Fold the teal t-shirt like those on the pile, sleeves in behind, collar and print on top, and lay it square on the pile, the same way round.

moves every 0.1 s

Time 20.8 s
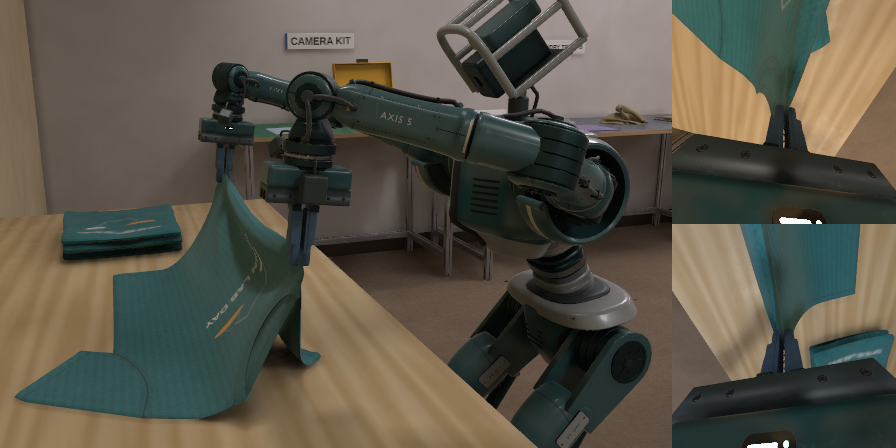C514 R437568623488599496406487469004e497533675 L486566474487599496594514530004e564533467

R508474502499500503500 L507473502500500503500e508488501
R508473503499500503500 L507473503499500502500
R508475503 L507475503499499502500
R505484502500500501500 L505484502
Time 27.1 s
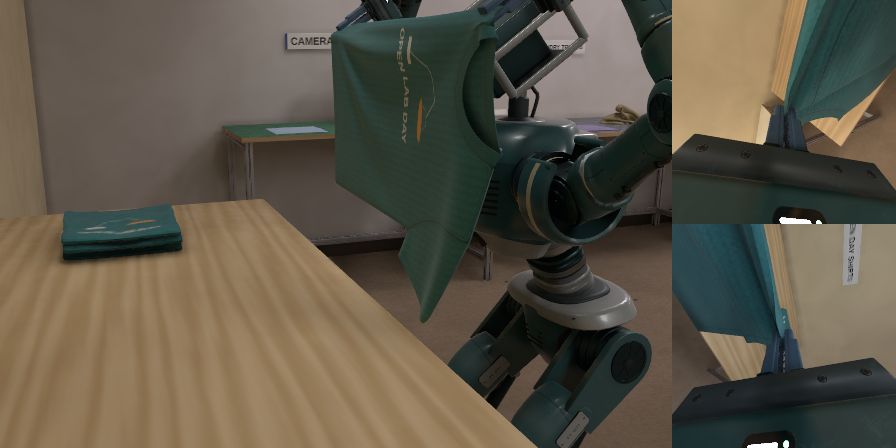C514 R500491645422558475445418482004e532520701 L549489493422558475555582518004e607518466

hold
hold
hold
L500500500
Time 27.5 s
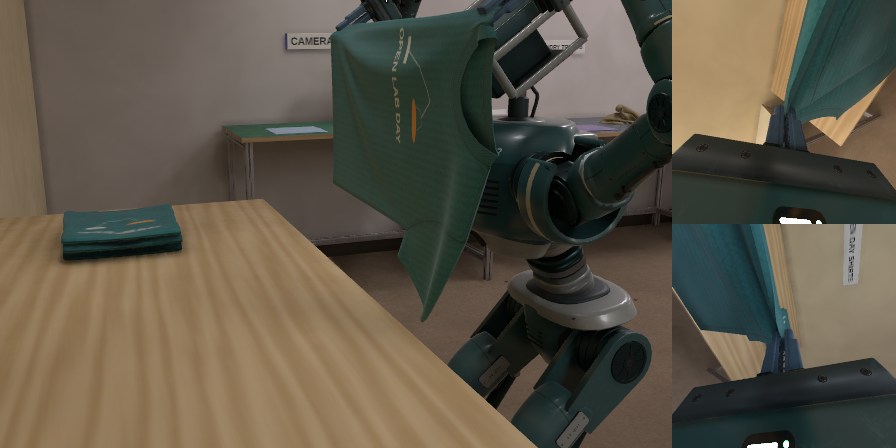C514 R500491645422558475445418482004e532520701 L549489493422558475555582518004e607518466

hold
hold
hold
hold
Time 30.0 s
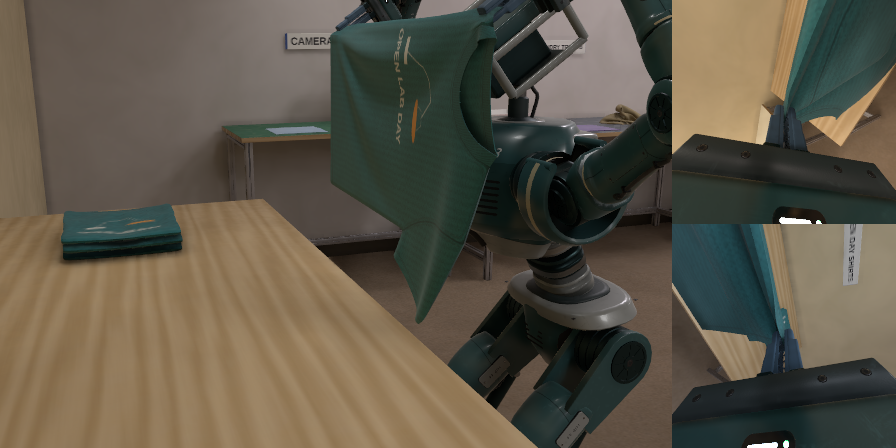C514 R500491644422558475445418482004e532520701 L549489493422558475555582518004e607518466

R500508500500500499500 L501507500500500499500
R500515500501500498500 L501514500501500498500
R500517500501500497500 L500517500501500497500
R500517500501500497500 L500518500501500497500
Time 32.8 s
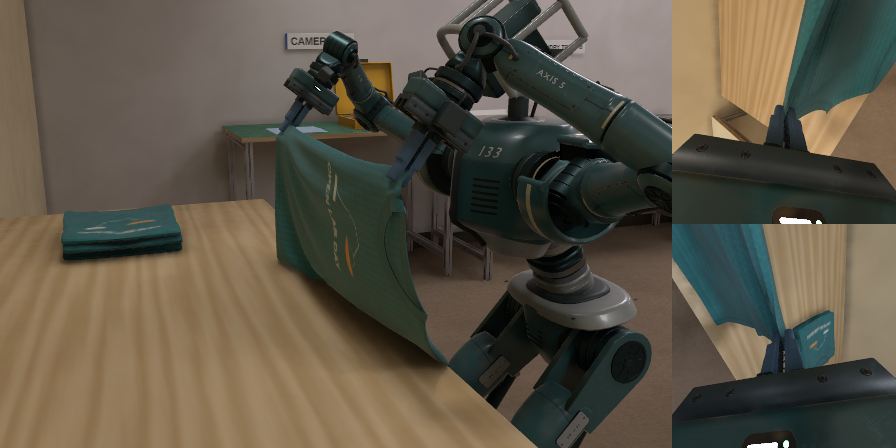C514 R469546634444581482423441475004e523539705 L518543483444581482577559525004e602537457

R480519493501500498500 L480520493500500498500
R480519494501500498500 L480520493500500498500
R479519493501500498500 L480519493500500498500
R479519493e493498494 L480519493501500498500
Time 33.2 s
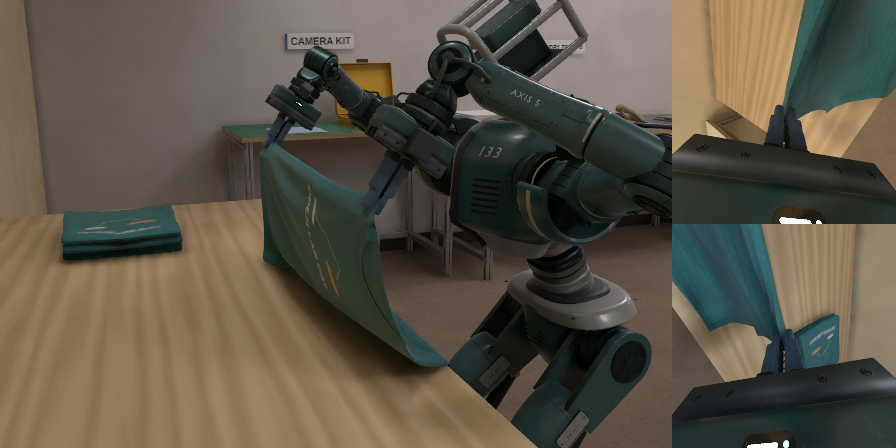C514 R459554631447583483421444474004e519539702 L509552480447583483579556525004e598537457

R480518493500500498500e493498494 L480519493
R480517494500500498500e492498493 L481519493500499499500
R480518494501500498500 L481518493500500498500
R480518493 L481519493501500498500
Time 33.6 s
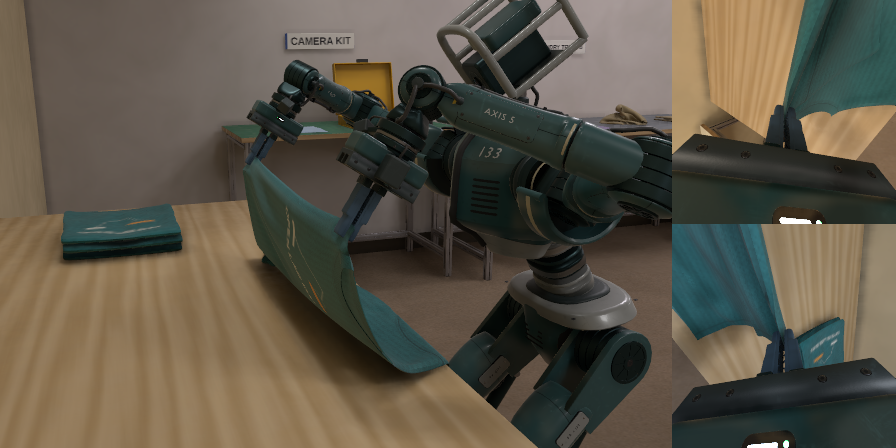C514 R450563628449585484420447473004e515538699 L500560477449584483580554526004e592538457

R481518493501500498500 L481519493501500498500
R481517494 L481518493500500498500e487498502
R481517494500500498500 L482517494500500498500e486496503
R482517494 L483516494
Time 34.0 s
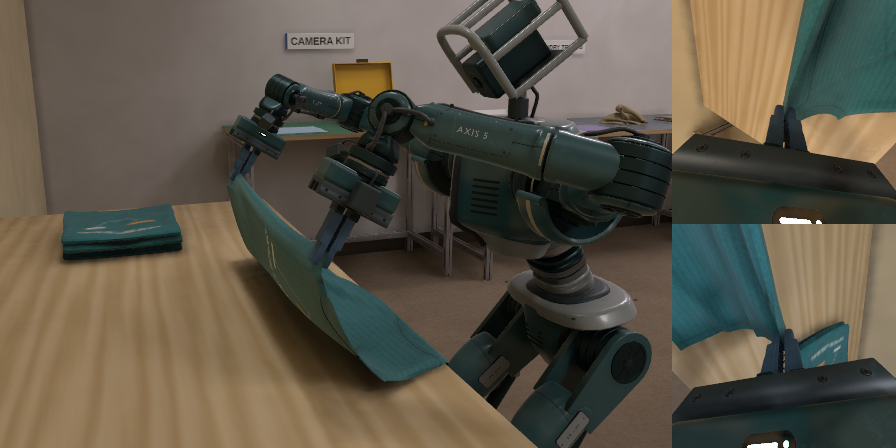C514 R442571625452586484418449473004e510538695 L491569475452586484582551526004e586537458

R482516494501500499500 L483516494500500499500
R482516494 L483516493
R483516494 L483516494
R483516494 L483516494
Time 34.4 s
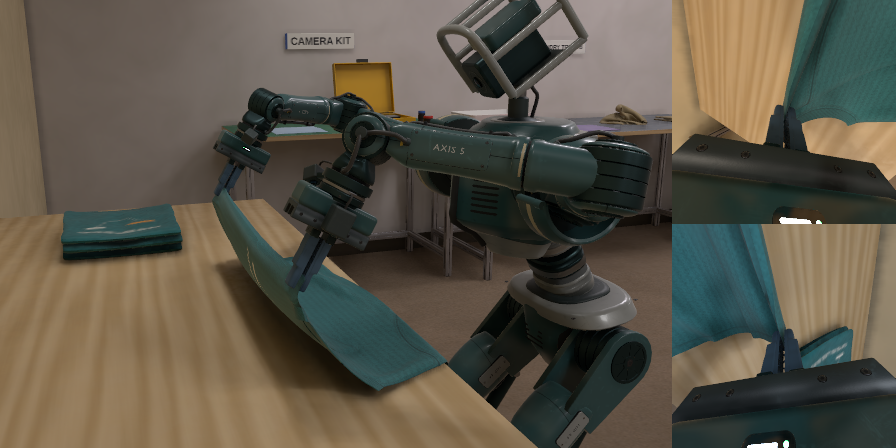C514 R434578623453587485418451472004e506539690 L483576472453587485583550526004e580539459

R483515495 L483516494
R482515495500501499500 L483516494
R483515495 L483515494500500499500
R483515494 L483515494
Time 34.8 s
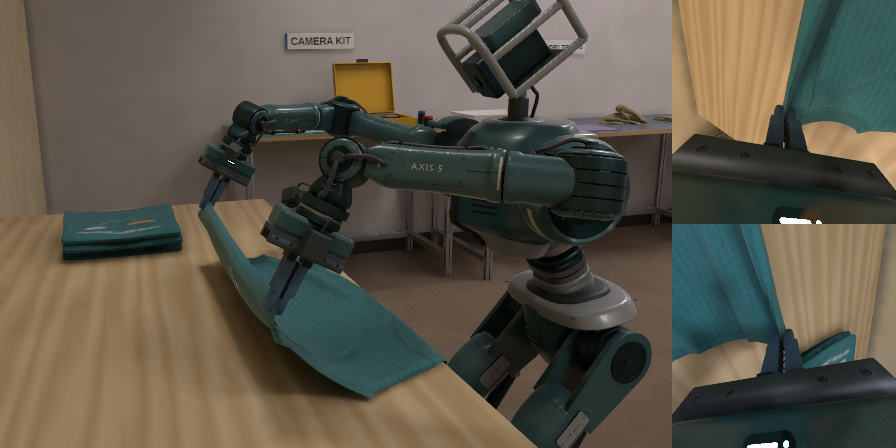C514 R426585620454587485417451473004e501541685 L475583470453587485583549527004e574541460

R483515494 L484515494
R483515494 L484515494
R483515495 L484514494
R484514495500500500500e492502487 L484514494e485502506
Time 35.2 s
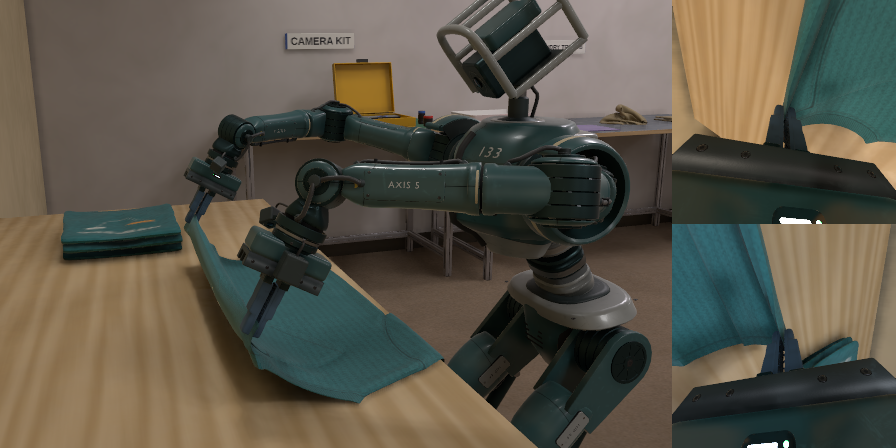C514 R419592618454587485417451473004e497543680 L468590467454587485583549527004e567543462

R484514495500500499500e492502486 L484514495
R484514494 L484514495
R484515495 L484514494500500499500
R484514495 L485514494
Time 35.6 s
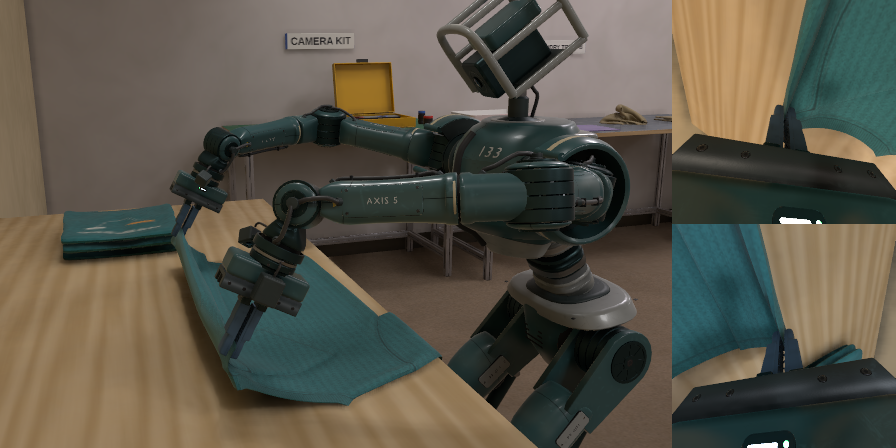C514 R412598616454588485417452473004e493545673 L461596465454588485584548527004e560545465

R484514495 L485514495
R484514495 L485514495
R485513495 L485513494
R485513495500500499500 L485513494
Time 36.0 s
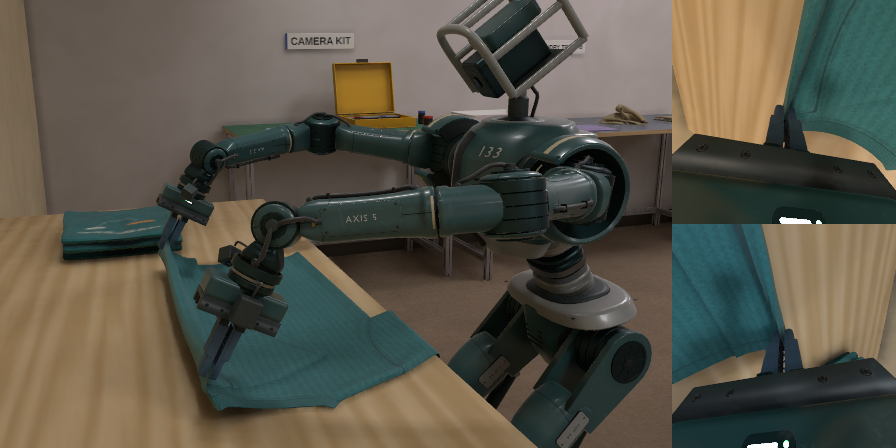C514 R405605613454588486417452473004e490549666 L454603463455588486584548527004e554549469

R485513495 L485513495
R485513495 L485512495
R485513495 L485512495
R486512496 L487511495
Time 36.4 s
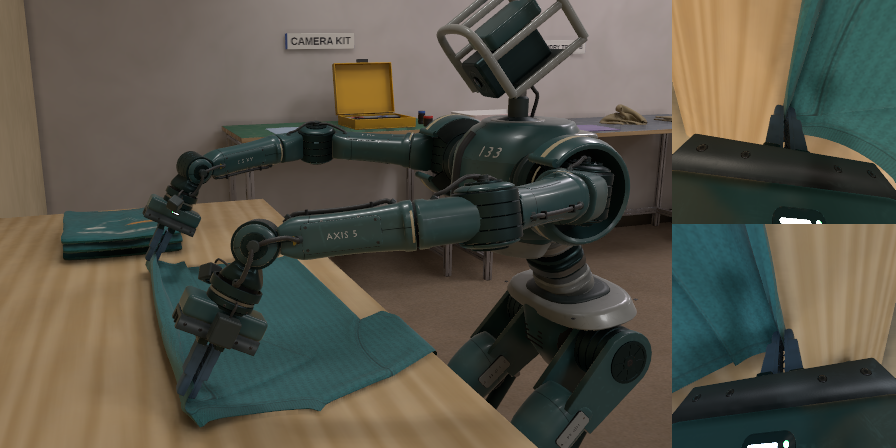C514 R398610611455588485416453473004e487553657 L447608460455588486584547527004e547553474

R492508497 L492507497500500499500
hold
hold
R500499501 L500500500
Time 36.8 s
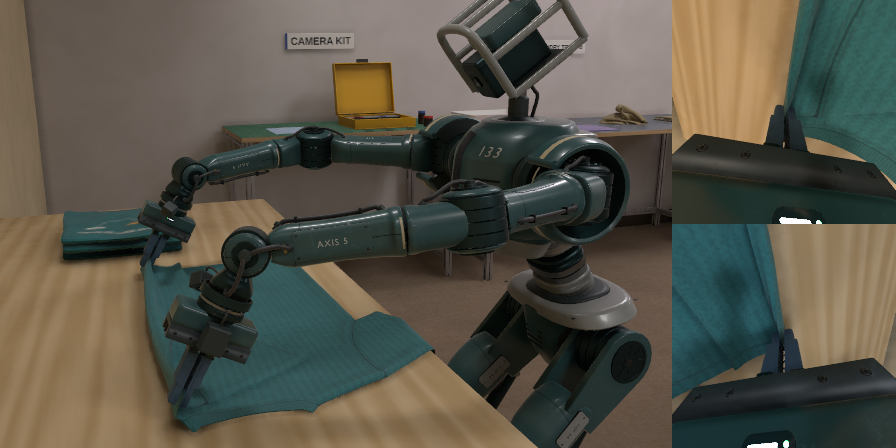C514 R396612610455588485416453473004e486555654 L445610460455588486584547527004e544555477

hold
L500500500
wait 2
R497501499 L497500499
R493502497 L493501498499500501500
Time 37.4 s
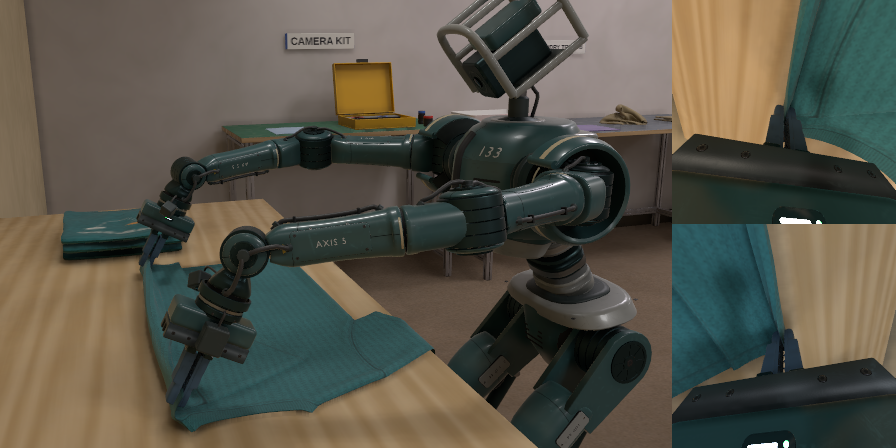C514 R395612610455588485416453473004e486555654 L444610460455588486584547527004e543555477

R492503496500500501500 L491502498499500502500
R492502496500500502500 L491502498
R491501497 L491501498499500501500
R491502496500500501500 L491501498499500502500
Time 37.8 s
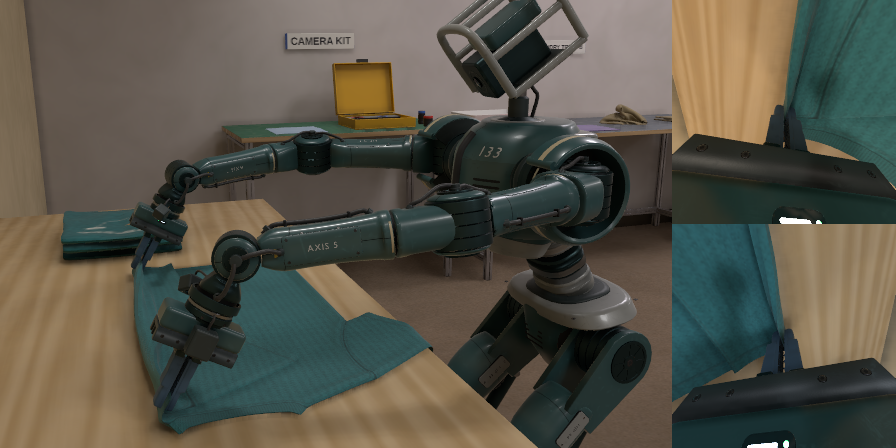C514 R391613609454587485417451473004e485557648 L440611459453587485583549527004e540557481

L494501498
R498500499500500501500 L498501499
hold
hold
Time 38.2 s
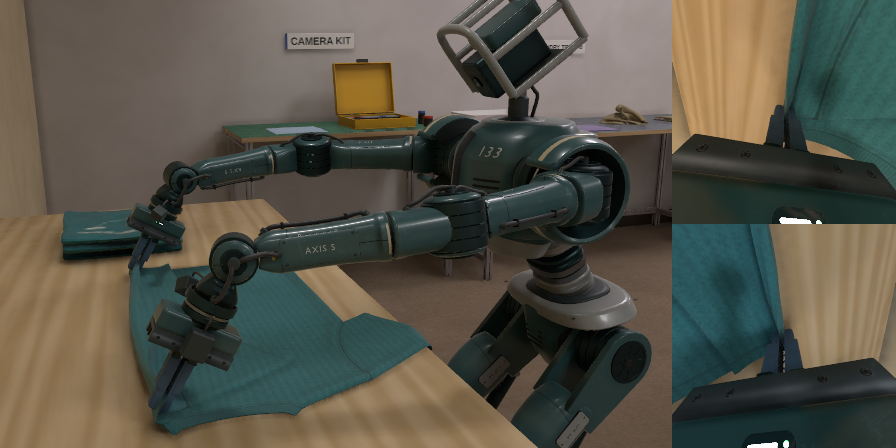C514 R390614608453587485418450473004e485558646 L439611458452587485582550527004e539558482

hold
R499500500500500500510 L499500500500500500510
R499500500500500500518 L499499499500500500518
R499500500 L499499500
R499499499500500500517 L499499500500500500517
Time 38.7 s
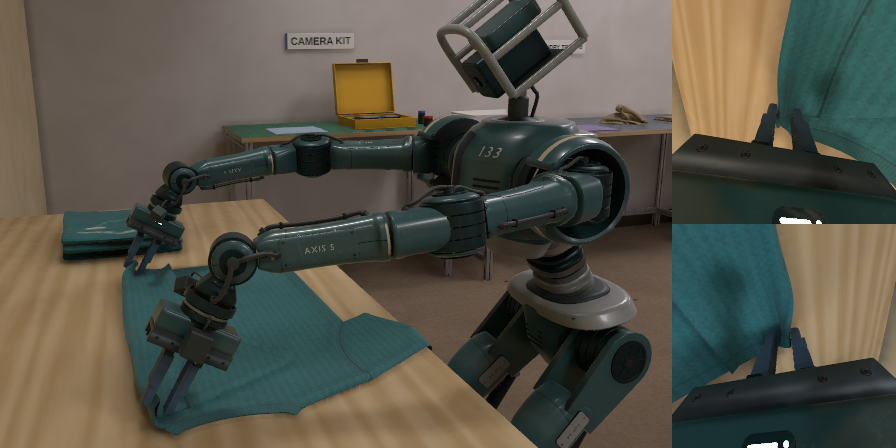C514 R390613608453587485418450473022e485558645 L439611458452587485582550527022e538558483

L499499500
R500498500500500500506 L499498500500500500507
R500495500 L500495500
R500492501500500500505 L501492500500500500504
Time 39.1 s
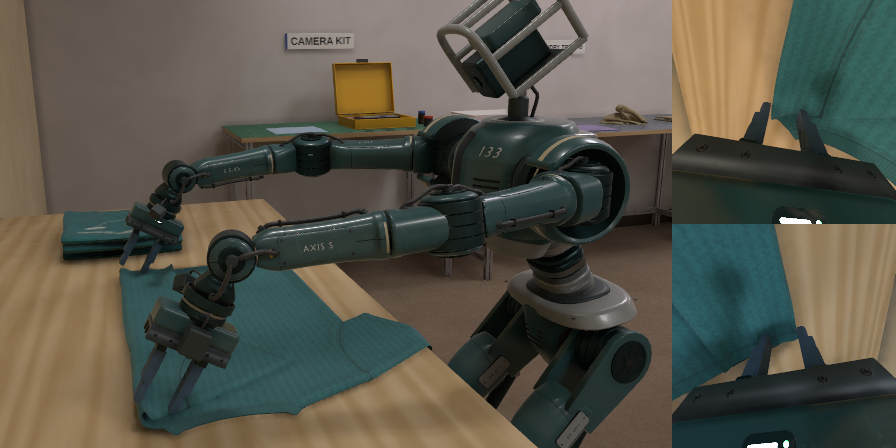C514 R390612608453587485418450473037e485557645 L439610458452587485582550526038e538557483

R501488500 L502489500
R502485501500500500504 L502485500500500500504
R503483501 L502482501
R503481501500500500504 L503481501500500500504e503486497
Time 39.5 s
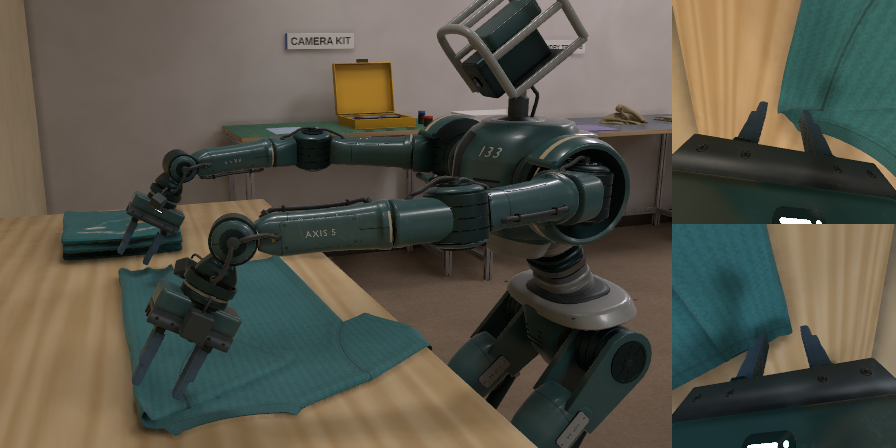C514 R391606608453587485418450473046e485554647 L440604458452587485582550526046e539554482

R504481501 L503482501
R505483502500500499503 L504483501500499499503
R507484502500500497500 L506484503501500497500
R509486503501500496500 L509486503502500496500
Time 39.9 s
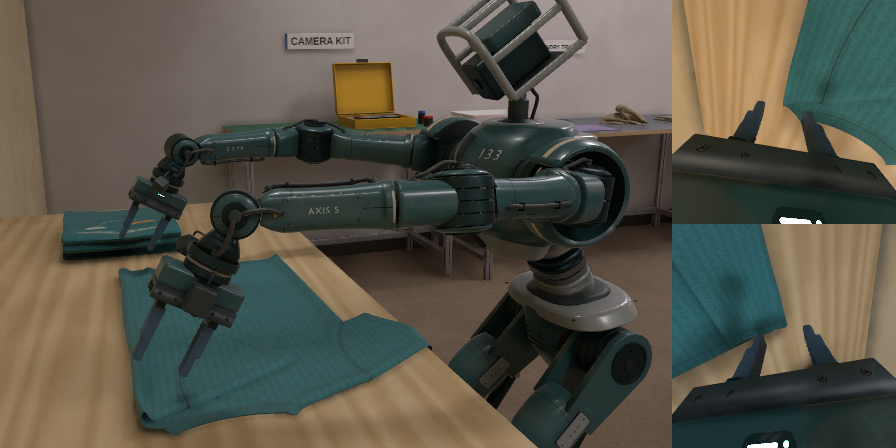C514 R393598609454588485417452473053e486550649 L441596459454588485583548527053e541549481

R513487504502500495500e502485505 L513487503502500495500
R516487505502500495505e503485510 L517487505502500494505
R520486507502500494500 L520487507502500494500
R523487508502500494503 L523487508502500494503
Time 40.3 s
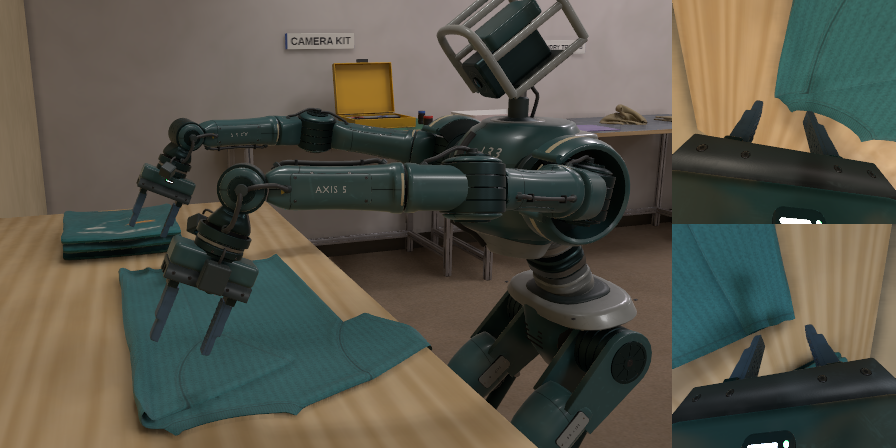C514 R400592611461591488413459472058e487544654 L449590461461591487587541528058e544544478

R526486508502500495500 L526487509502500495500
R529487510502500495503 L528488509502500495503
R531487511502499494500 L531488510502500494500
R533488511502499494500 L533488512503500494500
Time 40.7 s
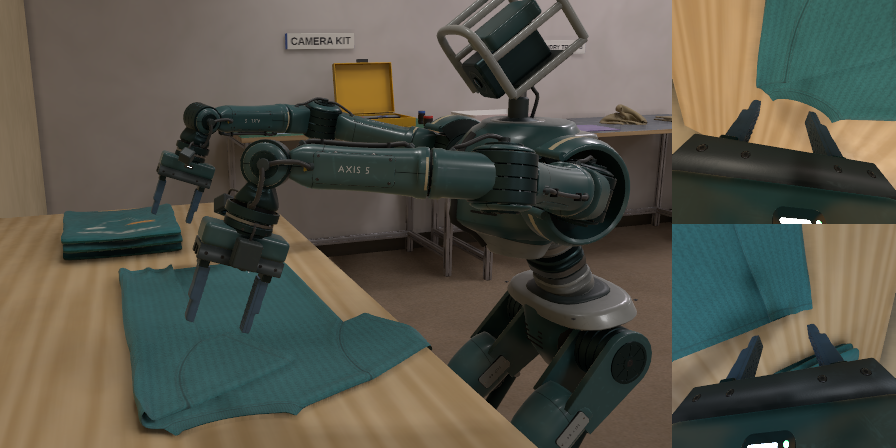C514 R412586615468594490410467470064e491540664 L461584465469594490590533529064e553540472

R535488512502500494500 L535487512503499494500
R534489512502500494500 L533488511502499495500e522491489
R521493507 L521493507501500496500e514494494
R507498502500500498503 L507499503501500498503e503497499
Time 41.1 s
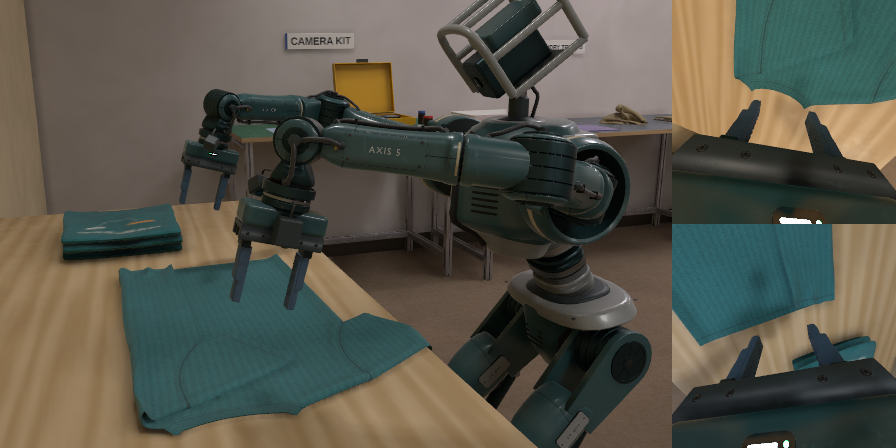C514 R425582620475596493408474470064e495537673 L474579469475596491592527530064e562537467

hold
L499500500
hold
hold
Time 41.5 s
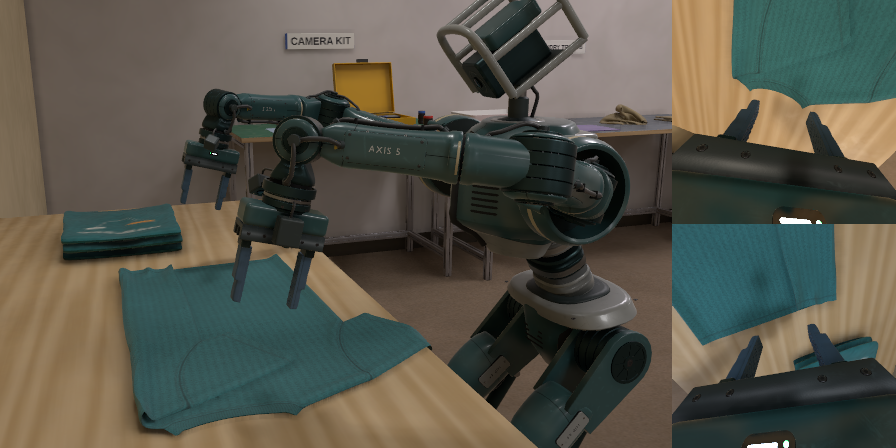C514 R425582620476597492408475470067e495537673 L474580470476597492592526530067e562536467

hold
hold
R511503504501500499500 L515503514500500499500
R522506509501500498497 L529506528501500497497
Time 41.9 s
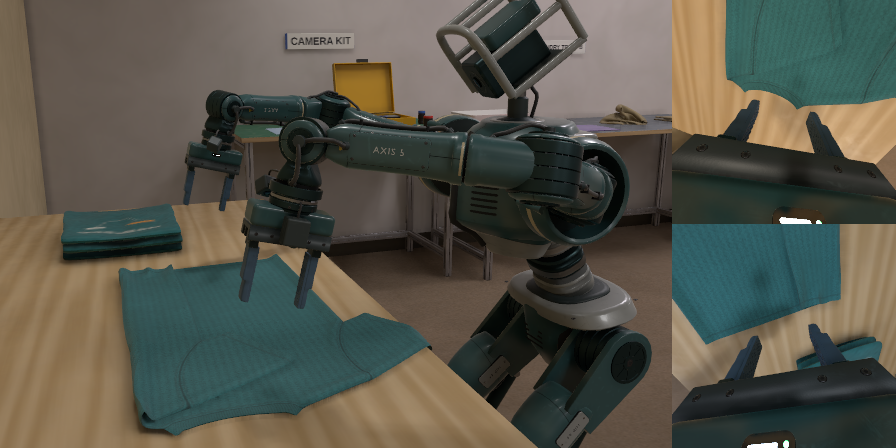C514 R428583621477597493408476469067e496537674 L478581474477597492592525530066e563536466

R526507511501500497500 L534506533501500497500
R524508510501500496500 L533507532502500496500
R523509509501500496500 L531509530502500496500e515499494
R522509509501500496497 L530509529502500496500e513497496
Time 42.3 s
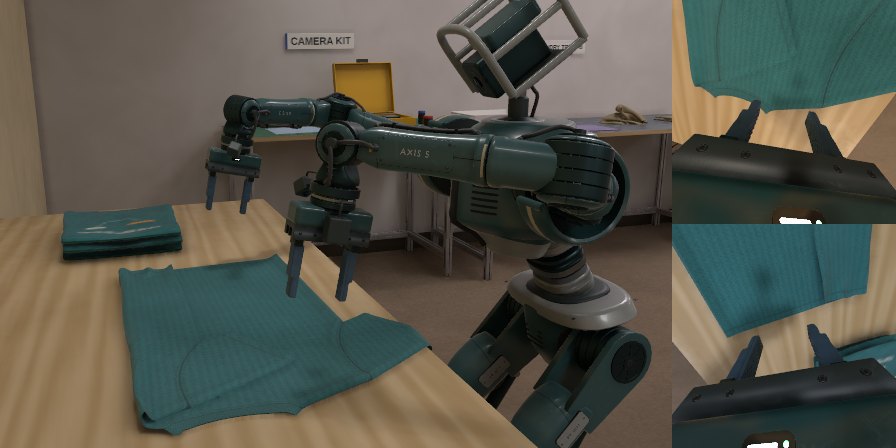C514 R439586625482598494407481469061e500538682 L493584487481598494593520530064e571537462

R521510509501500496500 L529508528502500496500e509500497
R520511508501500497500 L527509526502500496497e507503497
R519510507501500497500 L526510524502500496500e507502497
R517510507501500496497 L525510523501500496496
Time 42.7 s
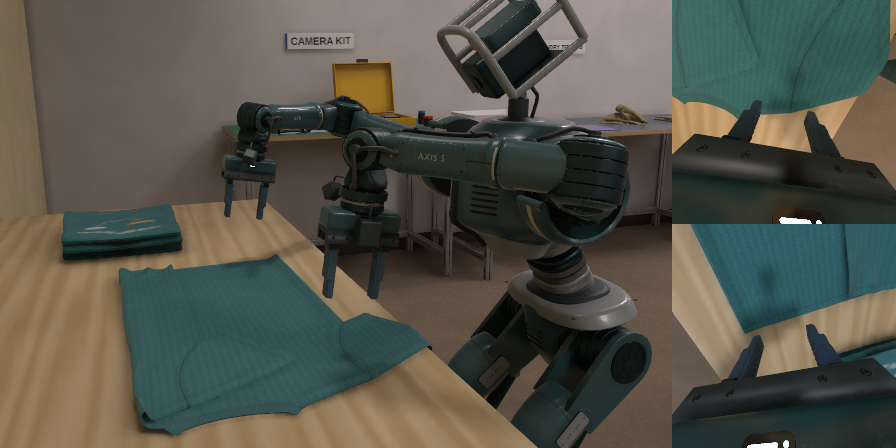C514 R448591628486599496406486469058e503541688 L505588498486599496594514531059e575537461

R516511506501500496500 L522510521501500496500
R515511506501500497500 L520511520502500497500
R514511506502500497500 L519511518502500497500
R512511505502500496497 L518511517501500496500
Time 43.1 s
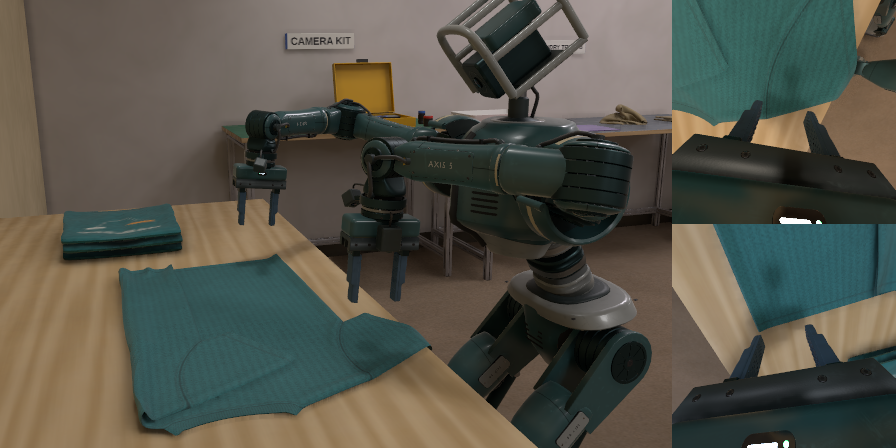C514 R454596631491600498405491469055e505543691 L513593507491600497595509531059e576538460

R510512504501500496500 L516512515501500496500
R509512504501500497500 L514512514501501496497
R509512504501500498500 L513512512501501497500
R507512504500500498500e503501503 L512513511501500498500e498502500
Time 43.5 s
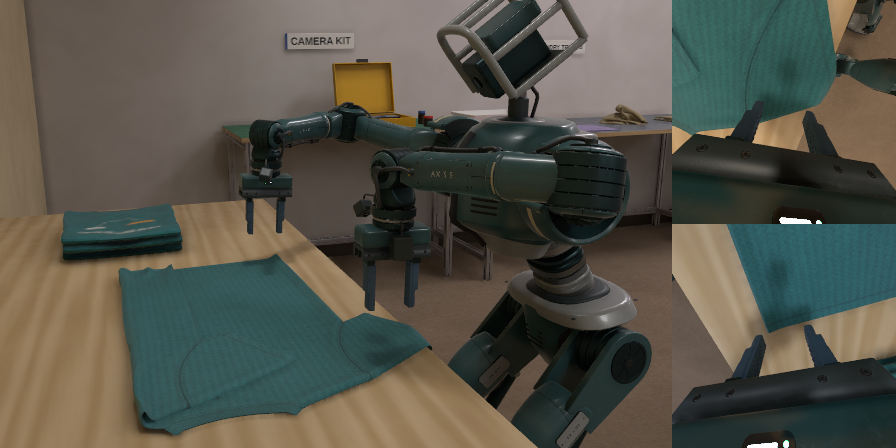C514 R459601633496600499405496469055e506545693 L520598512496600498595504530056e575540460

R506513503500500498500 L511514510e499501500
R506513502 L509515509501500499500e498502500
R506515502501500498500 L508516508501500498500
R505515502501500498497 L508516507501500498500
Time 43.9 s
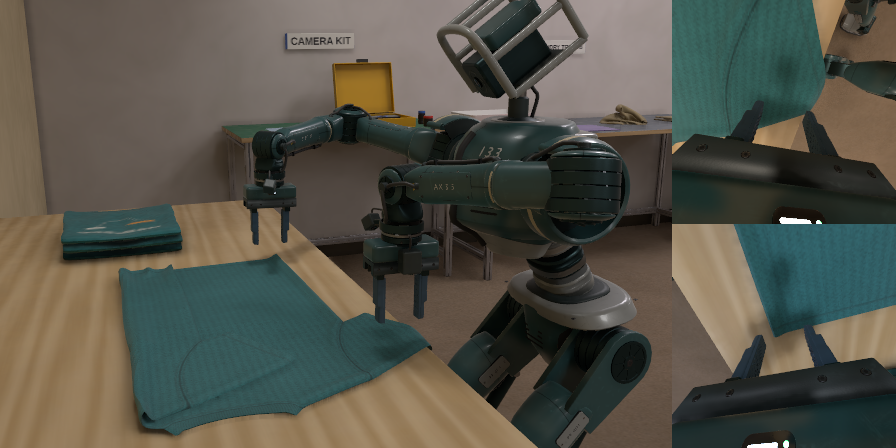C514 R461607634499600500405499469055e507546694 L524605516498600500595502531056e574541460

R503515502500500498500 L506517505501500498500
R502514501 L505515504
R501508500 L503509503500500499500
R501502500501500500500 L501503501
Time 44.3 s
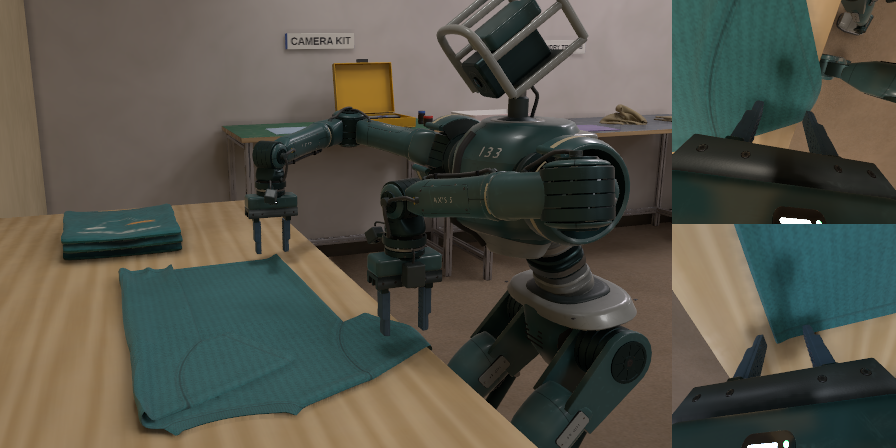C514 R462612634500600500405500469052e507547694 L525610518500600500595500531056e572543460

hold
hold
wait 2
R499503499 L500503499
R499507499 L500506498
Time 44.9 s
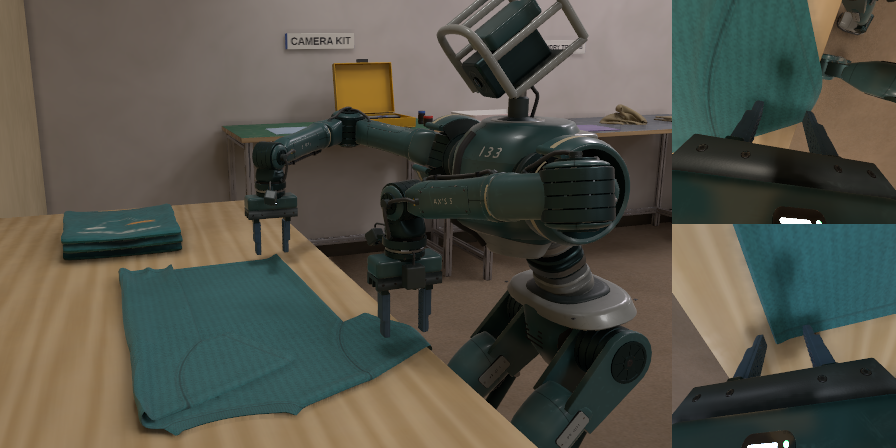C514 R462613634500600501405500469052e506547693 L525611518500600500595500531056e572543460

R500508499 L500507498
R500507499 L500507499
R500507498 L499507498
R499508498 L500506498
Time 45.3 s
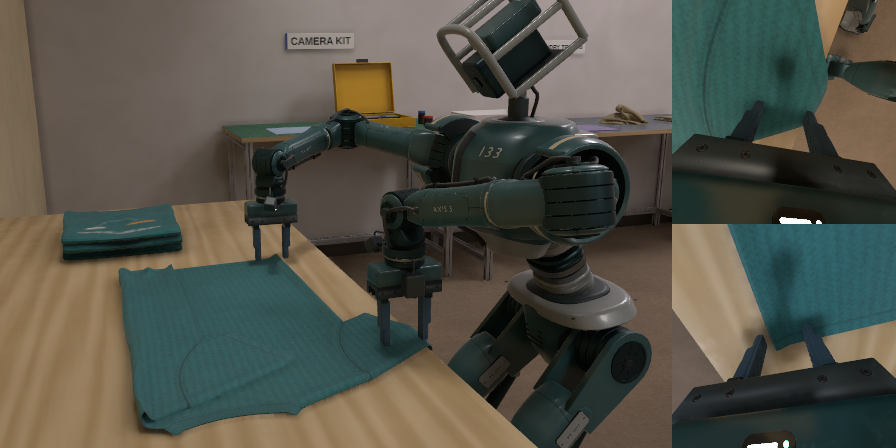C514 R462616633500600501405500469052e506548693 L525614517500600500595500531056e572545460

R499508499 L500506498
R500507499 L500506499500500500497
R500504499 L501505499500500500496
L501505499500500499509
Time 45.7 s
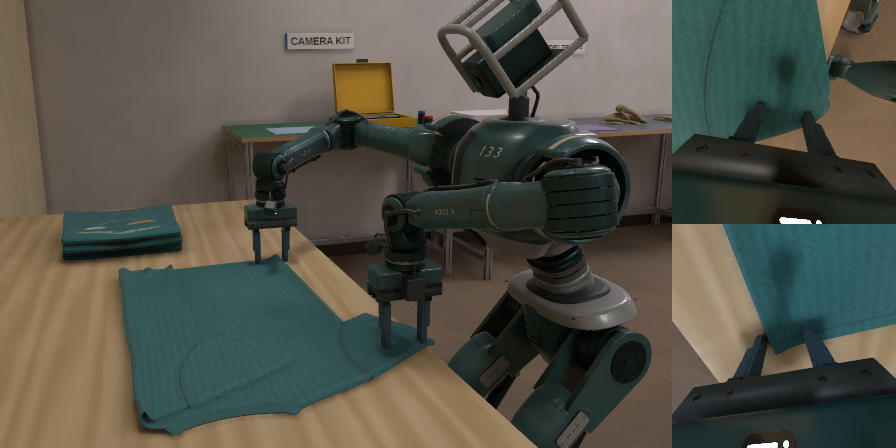C514 R462618633499600501405500469051e505549692 L525615517499600500595501531052e572546460

L501505499
hold
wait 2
R499503499500500499496 L499505499500500499495
R498503499500500499491 L498505498500500499490
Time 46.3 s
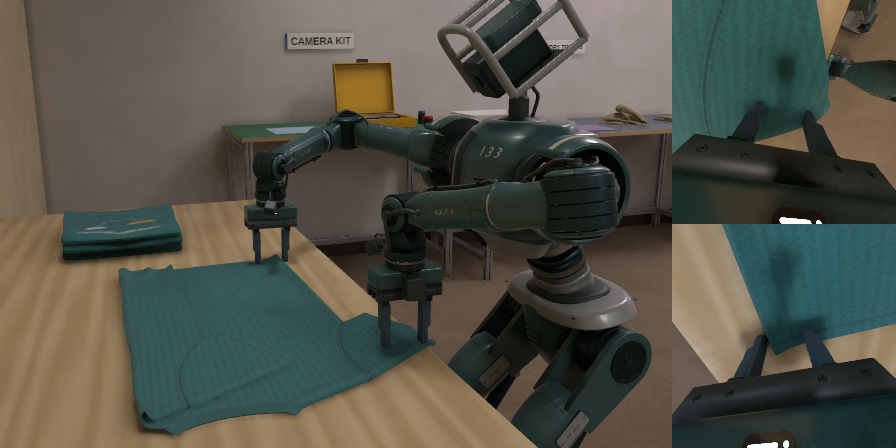C514 R461618633499600501405499469047e505549692 L525615516499600500595501531051e572546460

R498504499 L498505498
R499503499500500498495 L499505499500500499494
R498503499 L498505498
R498504499500500499495 L498505499500500499494
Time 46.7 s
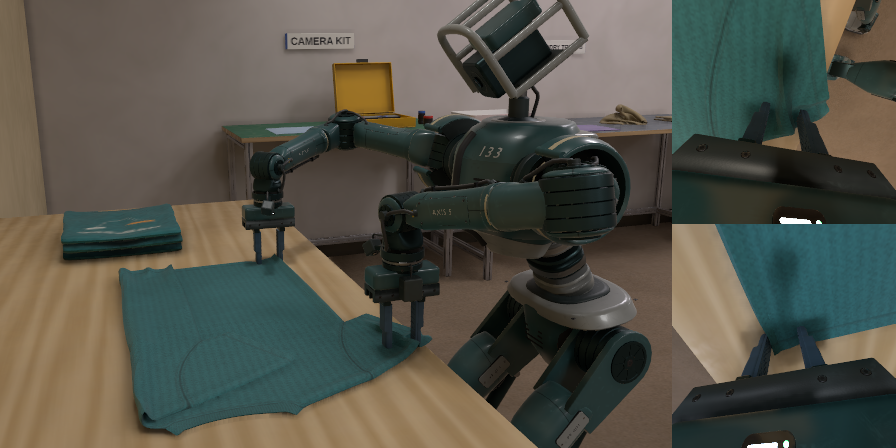C514 R460618632500600500405500469037e504549692 L524615516499600500595501530039e572546460

R497504499 L497505498
R498504499500500499494 L498505499500500499494
R498504499 L497505499
R498504500501500499495 L498505499500500499495
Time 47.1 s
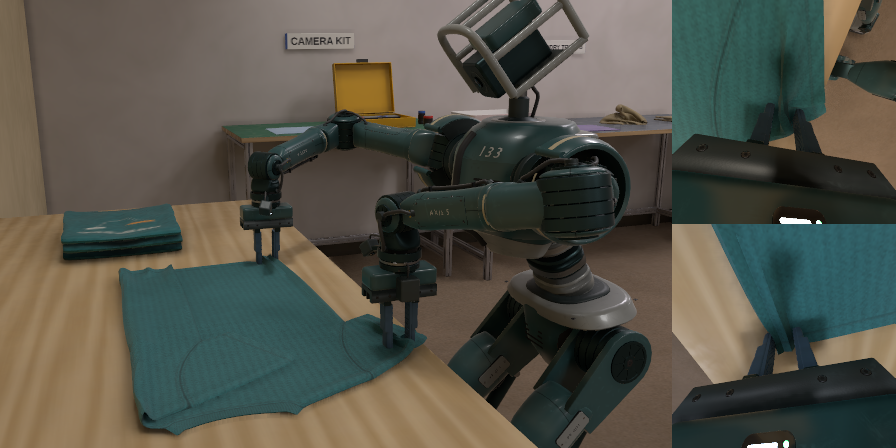C514 R459618632499600500405499469026e504549691 L523615516499600500595501531028e571546460

R497504499 L497505498
R498504499500500499495 L498505499500500499494
R498504499 L497505499
R498504500500500499495 L498505499500500499494
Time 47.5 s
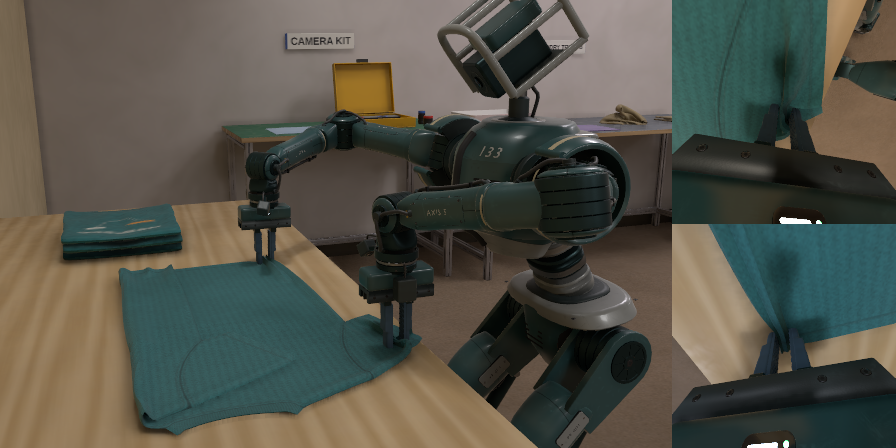C514 R458618632499600500405499469016e503549690 L522615515500600500595500531017e571546460

R497504499 L497505498
R498504500500500499497 L498505499500500500496
R497504499 L497505499
L498505499
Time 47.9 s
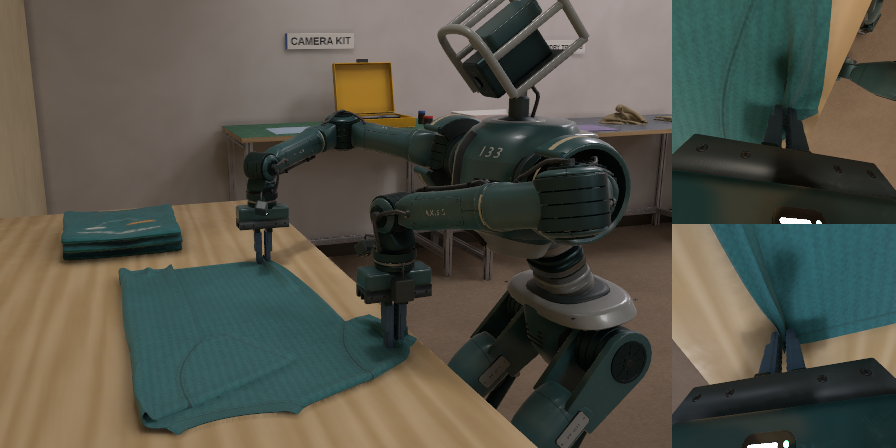C514 R457618631500600500405500469008e503549689 L521615515499600500595501531007e570546461

R497504499 L497505498500500499495
R497504499 L496504498
hold
R499504500
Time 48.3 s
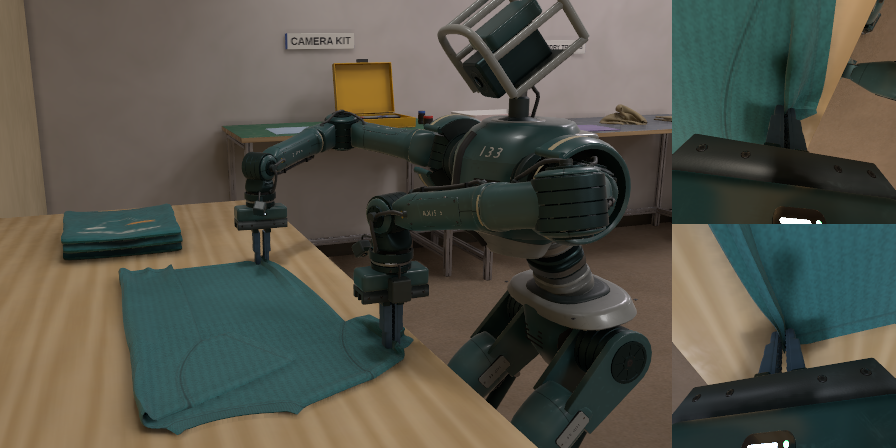C514 R456618631500600500405500469008e502549689 L520615514500600500595500530003e570546461

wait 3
R499500500 L497497499
R498496500 L494489498e500492501
R497493499 L493483498e500489502
R497491499 L492482498
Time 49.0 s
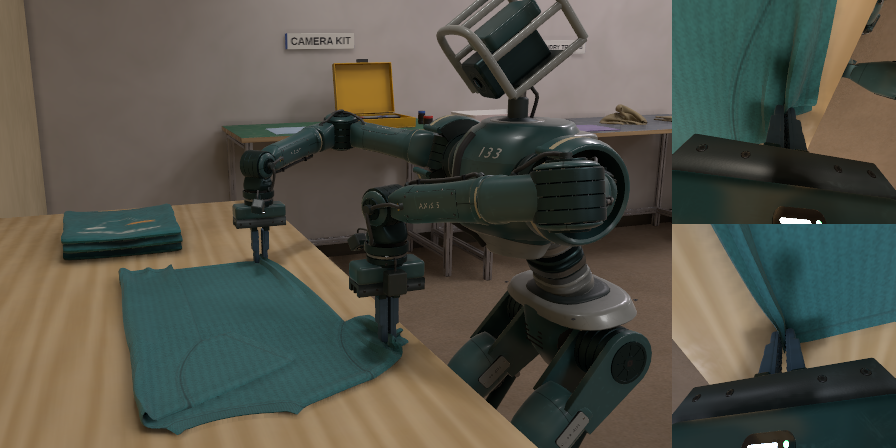C514 R455616631500600500405500469008e502549689 L518611514500600500595500531003e570543461

R497491499 L491483497
R497492499e498493496 L490484496
R497493499 L489484496
R497493499 L489484496
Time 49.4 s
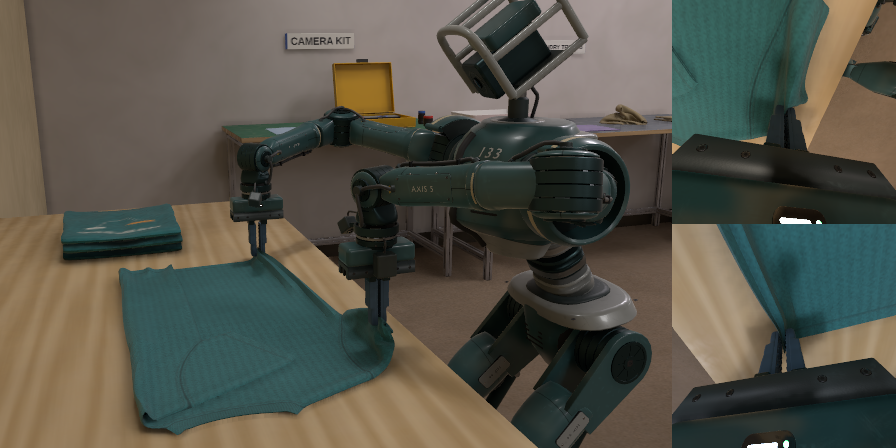C514 R454612630500600500405500469008e502546688 L513603512500600500595500531003e569541462

R496493499 L489485497
R495493499 L488486496
R496494498501500499500 L486486495
R496494498 L485485495
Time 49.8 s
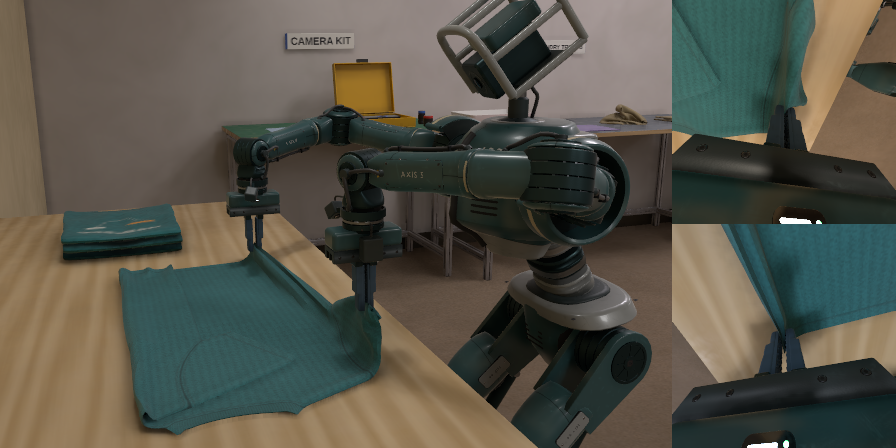C514 R452609630501600501405501469008e501545686 L508597511500600500595500530003e567538464

R494494498500500499500 L483484495
R494494498500500499500 L481484494
R493494498501500499500 L479485493e490491508
R493494498501500499500 L479486492
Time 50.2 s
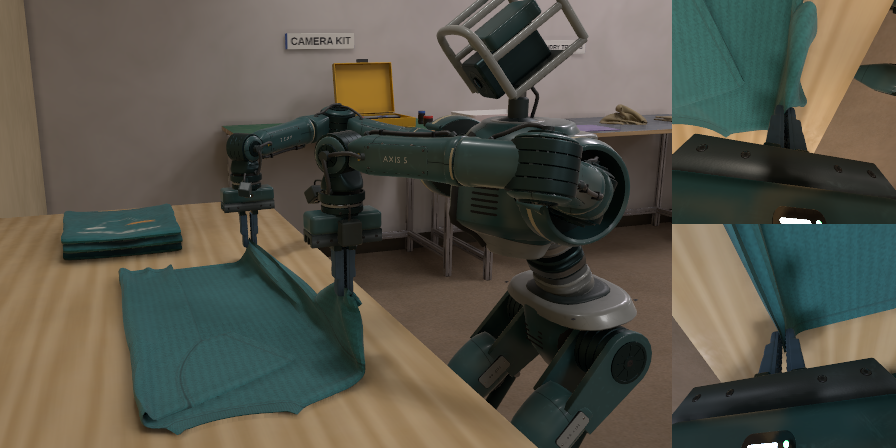C514 R450606629502600501405503469008e499544683 L500590508501600500595499530003e562535467

R493495498500500498500 L479487492
R492496497 L479489493500499501500
R492498497501500499500 L479493493
R493498497501500499500 L480496494
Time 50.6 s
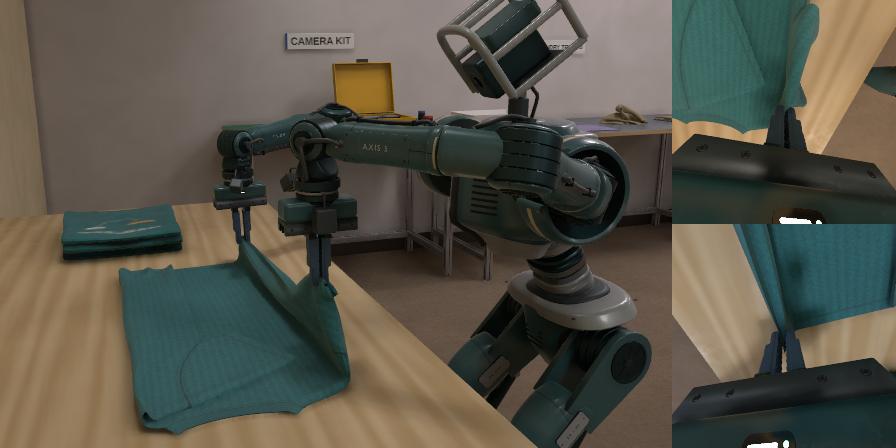C514 R446605628505600502405505469008e497544680 L491585505500600501595500531003e557534471

R493499498 L481499494
R493501498500500498500 L482502494
R493502498 L483506494499500500500
R493503498501500498500 L483509494
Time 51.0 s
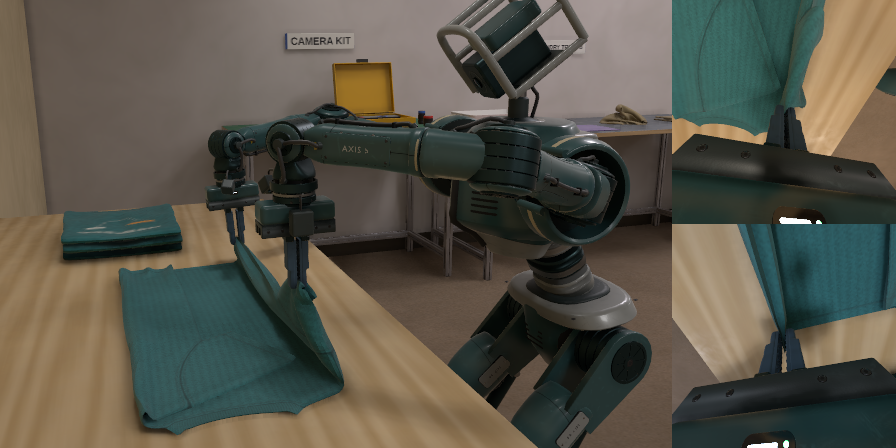C514 R443605627507600502405507469008e495544676 L483586502500600500595500531003e552535474

R493503497 L483511494e489503508
R493503497501500499500 L483512494
R493503498501499498500 L484513494
R493504498 L485514495
